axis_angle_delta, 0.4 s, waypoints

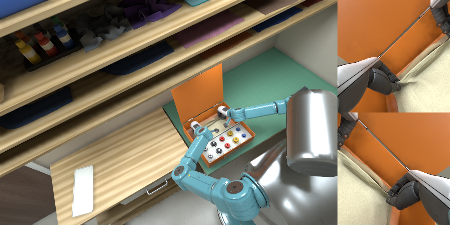R 533 -90 35, 12 0 -99, 99 -1 12, 0, tips 15 35 124, 21 50 125, 4 49 126. L 536 109 35, 12 0 -99, -99 0 -12, 0, tips 14 -37 125, 21 -49 125, 4 -49 126. Base. Camera 24 395 1178, 54 -15 -83, -48 -86 -16

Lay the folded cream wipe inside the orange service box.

right position: 0.0 0.0 0.0; gripper: 2.2; thumb: 0.0 -0.6 0.1; index: 0.0 1.4 0.1; middle: 0.0 1.6 0.0
left position: 0.1 0.1 0.1; gripper: 2.3; thumb: 0.1 0.8 -0.1; index: 0.0 -1.7 0.1; middle: 0.0 -1.5 -0.1
base: 0.0 0.0 0.0
